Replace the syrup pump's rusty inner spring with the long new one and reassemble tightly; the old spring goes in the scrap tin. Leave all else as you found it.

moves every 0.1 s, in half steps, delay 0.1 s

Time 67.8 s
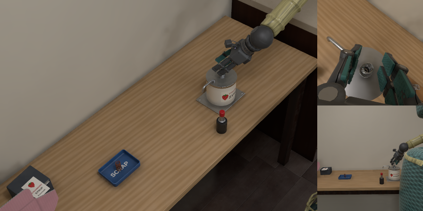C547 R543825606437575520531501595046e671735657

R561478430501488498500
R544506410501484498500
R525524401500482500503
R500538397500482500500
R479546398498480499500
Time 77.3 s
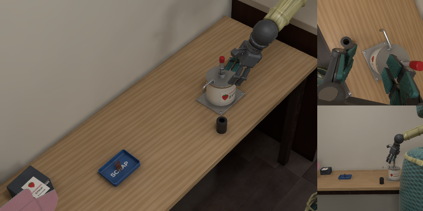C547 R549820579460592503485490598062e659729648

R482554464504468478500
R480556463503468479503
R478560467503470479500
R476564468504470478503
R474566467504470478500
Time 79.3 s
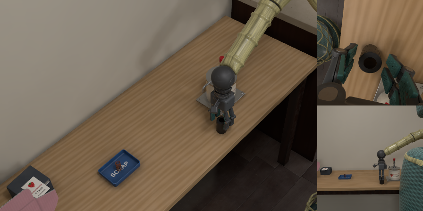C547 R538861561500600500432500573059e614751637

R500518500
R500506500
hold
R500498500502500501472
hold
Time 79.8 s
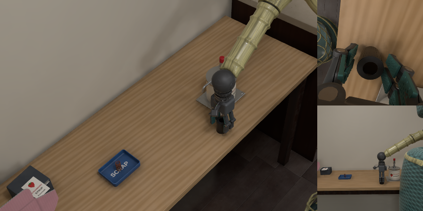C547 R538864561500600500432500573059e614752637

hold
hold
hold
hold
R500460504
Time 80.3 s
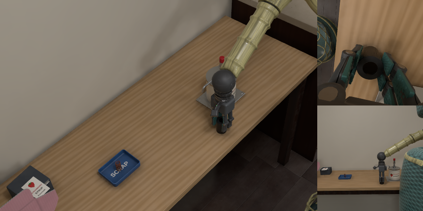C547 R538864561500600500432500573040e614752637

R501420512500502500500
R502400523500504500500
R503400535501506498500
R502400541501508498500
R503398544500508500500
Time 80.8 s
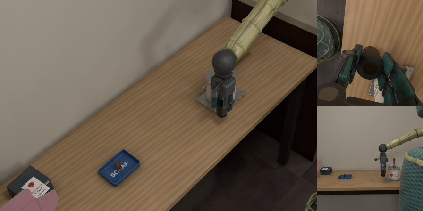C547 R538839569500600500435500576040e626743641

R503398544500508500500
R503400544501508498500
R501402547501510498500
R502404555500510500500
R505412563502508501500
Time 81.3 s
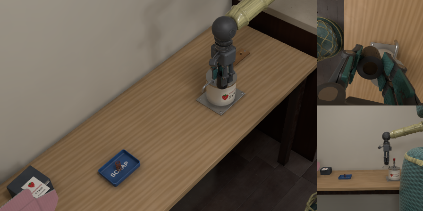C547 R539812582500600500441500581040e640736645

R504420573502508501500
R504438587501508498500
R504462596501506498500
R505502580500506500500
R504536555
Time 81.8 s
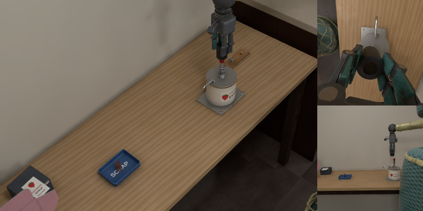C547 R541799604500600499447500585040e651737652

R500556527
R500562504
R501562498
R501554498
R500532500
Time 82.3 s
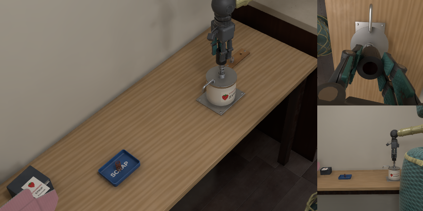C547 R541815608500600500447500585040e650742655

hold
hold
hold
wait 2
R501502498
R504506497
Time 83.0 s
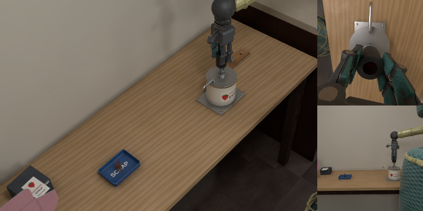C547 R541816608500600500447500585040e650743656

R503510499
R502510501
R501510498
R501510498
R501510498
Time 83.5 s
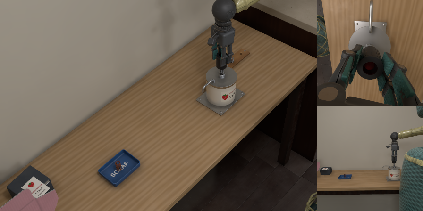C547 R541819608500600500447500585040e650744656

R500510500
R500510500
R500510500
R500510500
R498510499
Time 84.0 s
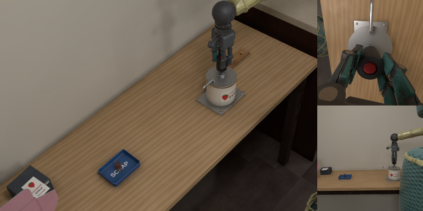C547 R541822608500600500447500585040e649745657

R499510497
R501510498
R500510500
R500510500
R501510498
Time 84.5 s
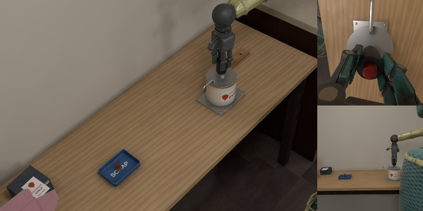C547 R541825608500600500447500585040e649746657

R501510498
R500510500
R500510500
R499510497
R499510497
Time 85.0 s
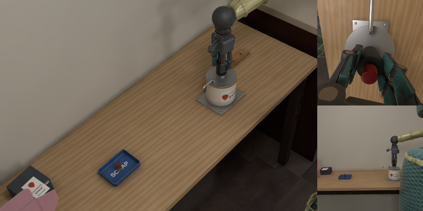C547 R541828608500600500447500585040e648747657

R500512500
R500510500
R500506500
hold
hold
R499506502500546500500
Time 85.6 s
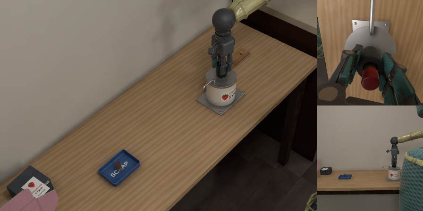C547 R541830608499600500447500585040e648747658

R499504502500592500500
R499504502501608498500
R499504502501610498500
R499502502500610500500
R499502502500612500500
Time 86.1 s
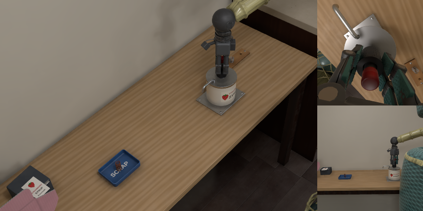C547 R541830608499600500528500596040e648737650

R499502502500610500500
R499502502500610500500
R499502502500612500500
R499502502500610500500
R499502502500610500500
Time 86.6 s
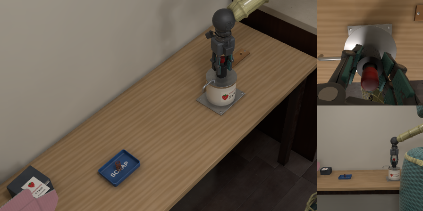C547 R541830607499600500597501525040e647724638

R499502502501610498500
R499502502501610498500
R498502504503604499500
R498502504503566499500
hold
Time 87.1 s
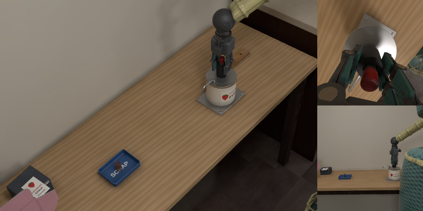C547 R541830607499600500576500435040e645713622

hold
hold
R500500500500500500500
hold
hold
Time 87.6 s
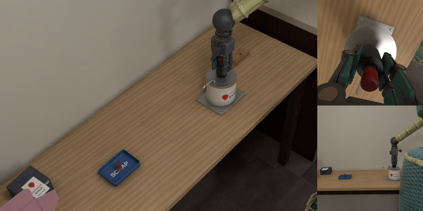C547 R541830607499600500573501432040e645713621

hold
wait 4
R500500500500500500512
hold
hold
hold
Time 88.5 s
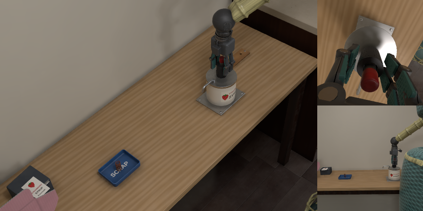C547 R541830607499600500573500432052e645713621

R501500498500490500500
R500500500501452498500
R499502502501412498500
R498502504500396500500
R499500502500394500500
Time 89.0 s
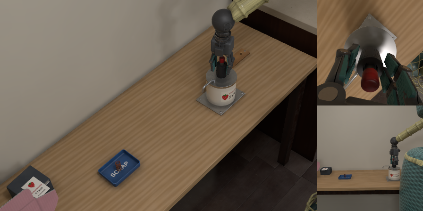C547 R541831608500600500598500480052e646720632

R501500498500396500500
R500500496500396500500
R499500497500394500500
R500500500500392500500
R500500500500394500500
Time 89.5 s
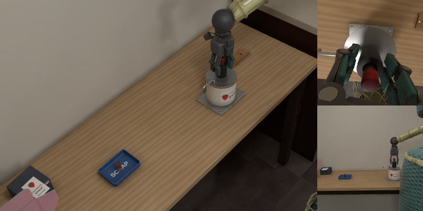C547 R541830608500600501570500572052e648733647

R501500498500394500500
R501500498500396500500
R500500500500394500500
R500500500500392500500
R498500499500394500500
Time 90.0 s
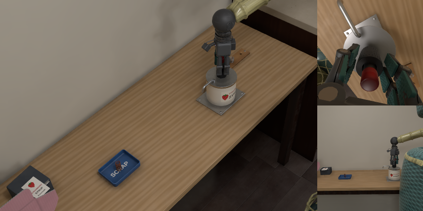C547 R541830608499600500477499597052e648745656

R499500497501394498500
R501500498501394498500
R501500498500394500500
R500500500500394500500
R498500499500394500500
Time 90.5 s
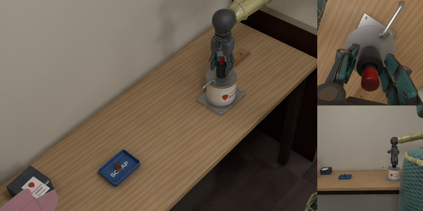C547 R541830608499600501405499533052e647755662

R499500497500394500500
R501500498500392500500
R500500500501394498500
R500500500501394498500
R499500497500394500500
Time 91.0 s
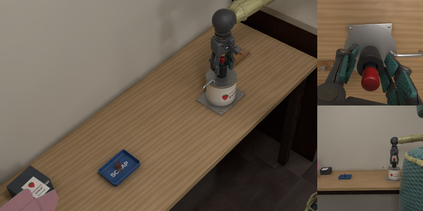C547 R541830608500600500421500438052e646763665

R501500498500392500500
R501500498500394500500
R498500499500394500500
R500500500500404500500
R501498498500442500500
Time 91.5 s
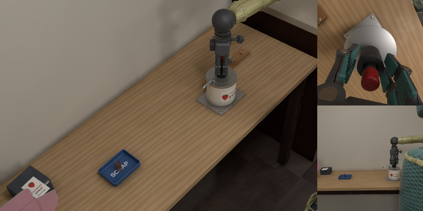C547 R541830608499600500508500400052e645769668

R501498498
hold
R500500500500500500478
R500500500
hold
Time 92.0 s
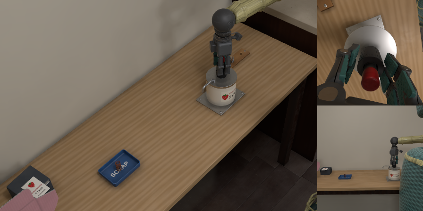C547 R541830608499600500516500401041e645770668

hold
hold
hold
R500502500500544500500
R500502500500586500500
R500502500501602498500
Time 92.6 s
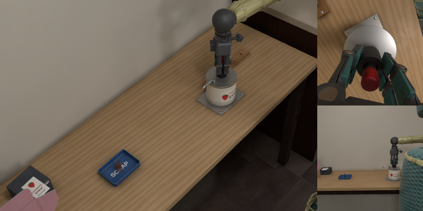C547 R541830608499600500485500401041e646768667

R500504500500606500500
R500504500500606500500e502480492
R500504500500606500500
R500504500500608500500
R498504499500608500500
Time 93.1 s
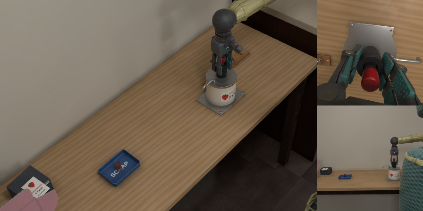C547 R541830608499600500408499460041e646761665

R498504499500606500500
R498504499500606500500
R500504500500606500500
R500504500500606500500
R498504499500606500500
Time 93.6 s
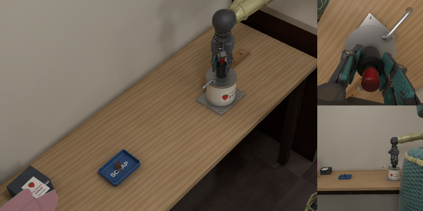C547 R542830608500600501416499555040e647752660

R497504501500608500500
R497504501500608500500
R497504501500608500500
R499504502500606500500
R499504502500606500500
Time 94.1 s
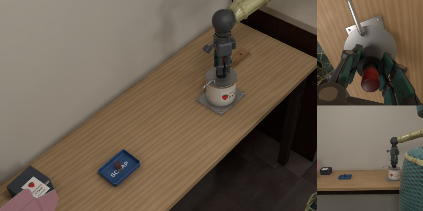C547 R542831608500600500502500600040e648742654

R499504502500606500500e500466473
R499504502500606500500
R499504502500608500500
R499504502500608500500
R499504502502608501500
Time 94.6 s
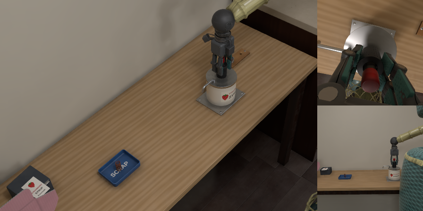C547 R541831607500600500585500552040e647731645

R499504502502606501500
R499504502502606501500
R498504504502606501500
R498504504502606501500
R498504504502602501500
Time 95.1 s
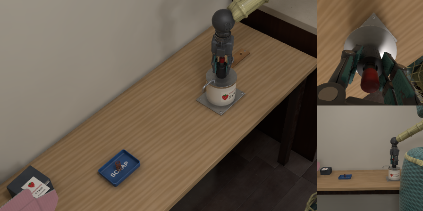C547 R541831607500600499590500456040e646718630

R498504504503566499500
R500504504503526499500
hold
hold
R500500500500500500500
hold
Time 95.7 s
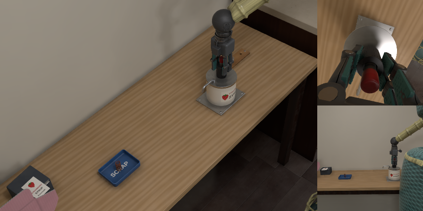C547 R541831607500600499573500431040e645715624

hold
hold
R500500500500500500500
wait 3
R500500500500500500512
hold
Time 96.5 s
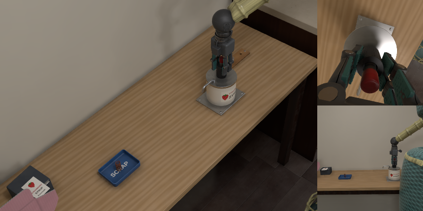C547 R541831607499600499572500431044e645714624

hold
hold
R501500498500490500500
R500500500503452499500
R499502502503414499500
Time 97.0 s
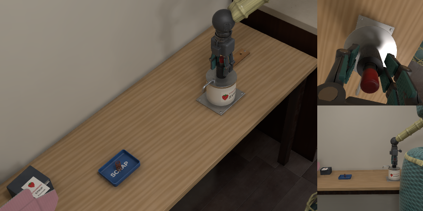C547 R541831607500600500582500442053e645716626

R499502502500396500500
R499502502500394500500
R500500500500394500500
R501500498500394500500
R501500498500392500500
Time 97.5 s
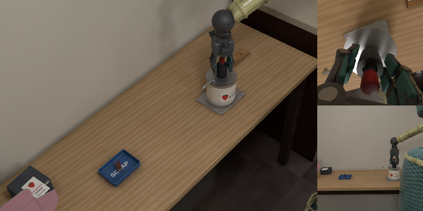C547 R541831608500600501593500538053e647729643

R500500500500394500500
R499500497500394500500
R499500497500394500500
R501500498500394500500
R500500500500394500500
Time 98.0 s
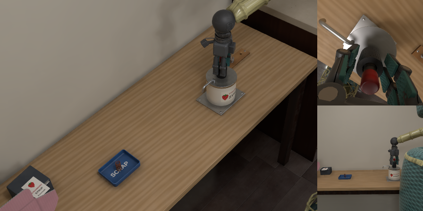C547 R541831608499600501518500598053e648742654

R500500500501394498500
R499500497501394498500
R499500497500394500500
R500500500498392499500
R500500500500392500500
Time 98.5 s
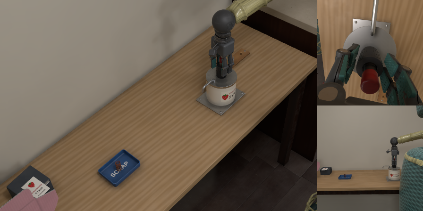C547 R541831608499600500426499568053e647752660

R500500500500396500500
R501500498500396500500
R501500498500394500500
R499500497500394500500
R500500500501392498500
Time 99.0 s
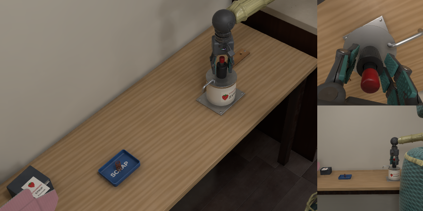C547 R541831608499600500403499475053e646761665

R500498500500394500500
R499500497500394500500
R499500497502392501500
R501500498500394500500
R501498498500396500500
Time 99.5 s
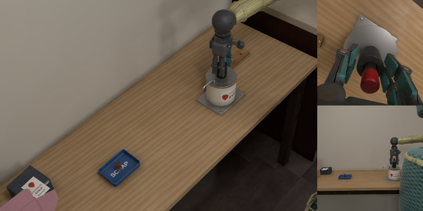C547 R541831608500600500469500405053e645767667

R500500500500402500500
R500500500500436500500
hold
hold
R499500497500500500478
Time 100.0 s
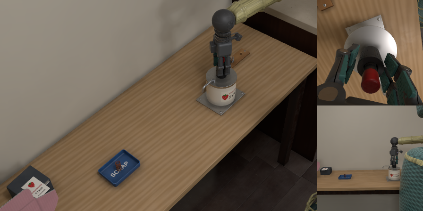C547 R541831608499600500516500401053e645770668

hold
R500500500
hold
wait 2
R500500500500542500500
R500502500500586500500
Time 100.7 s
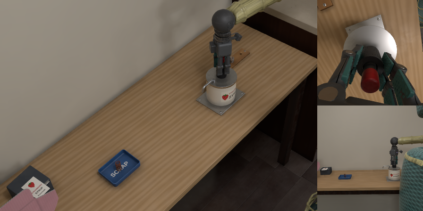C547 R541831608499600500513500401040e645770668

R500502500500604500500e501484494
R500504500500606500500
R500504500500606500500
R500504500500606500500
R500504500500606500500
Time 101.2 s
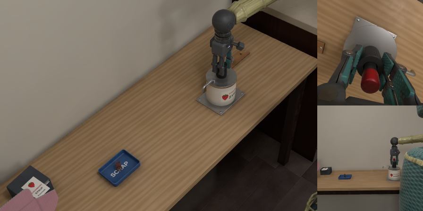C547 R541831608499600500425500433040e646763666

R500504500500606500500
R500504500500608500500
R498504499500606500500
R498504499500606500500
R498504499500606500500
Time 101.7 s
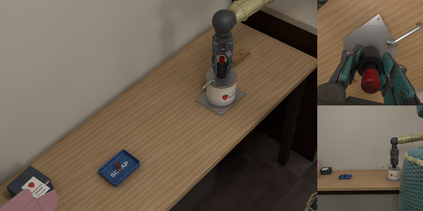C547 R542831608500600500404499527040e647755662

R498504499500608500500
R498504499500606500500
R498504499500606500500
R497504501500606500500
R497504501500606500500e500468478
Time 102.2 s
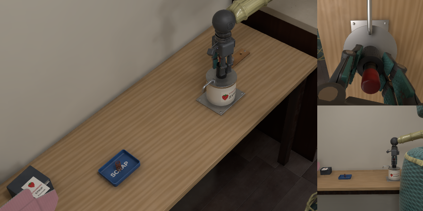C547 R542831608500600500471500596040e647745656

R497504501500608500500
R497504501500608500500
R497504501500606500500
R496504503500608500500
R496504503500608500500
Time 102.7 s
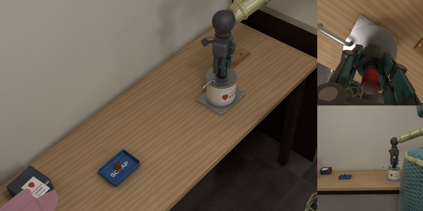C547 R542831607500600500565500576040e647735648

R498504504502608501500
R498504504502606501500
R498504504502606501500
R498504504502606501500
R498504504502608501500
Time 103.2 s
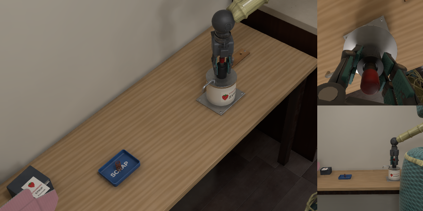C547 R541832607500600499599500486040e646723635

R500504504503602499500
R500504504503568499500
R500502504503526499500
hold
hold
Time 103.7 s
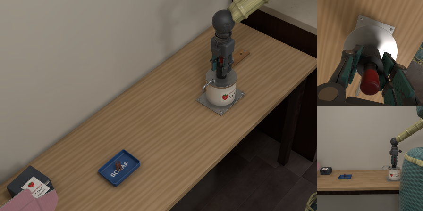C547 R541832607499600499574500432040e645716626

R500500500500500500500
hold
hold
hold
R500500500500500500500
hold
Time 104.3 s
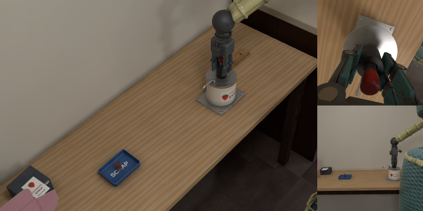C547 R541832607499600499573500432040e645716626

hold
hold
R500500500500498500512
hold
hold
hold
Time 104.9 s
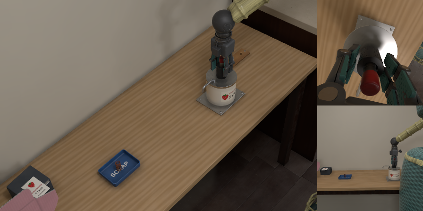C547 R541832607499600499573500432052e645716626

R501498498500492500500
R500500500503454499500
R501504503503416499500
R498504504500398500500
R499502502500394500500
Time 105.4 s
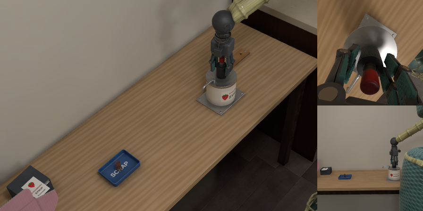C547 R541832608500600500595500469052e646723635

R501500498500396500500
R502500496500396500500
R500500500500394500500
R500500500500394500500
R498500499500394500500
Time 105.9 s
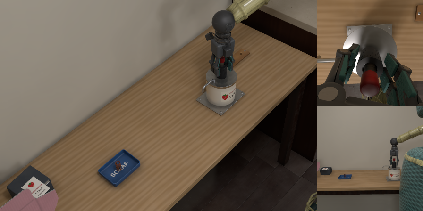C547 R541832608500600500578500562052e647736649

R499500497500394500500
R501500498500394500500
R501500498500396500500
R500498500500394500500
R498500499500394500500
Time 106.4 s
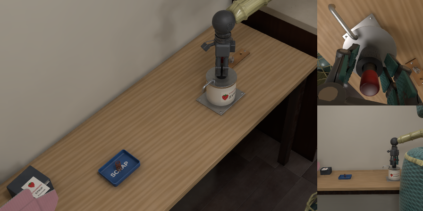C547 R541832608499600500490500600052e647747657

R498500499500396500500
R501500498500394500500
R501500498500396500500
R501500498501396498500
R498500499501396498500
